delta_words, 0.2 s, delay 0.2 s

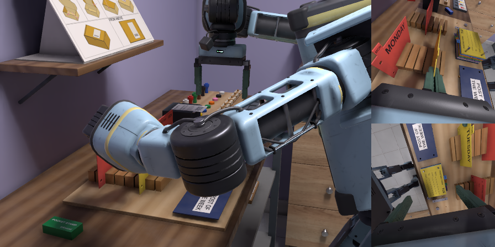R 91 267 1087, 0 100 0, -95 0 32, 110. L -110 412 975, 24 65 72, 95 0 -31, 2. Base. Camera 1357, 0 31 95, 100 0 0

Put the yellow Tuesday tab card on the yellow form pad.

R right 0 L up 51 close 1
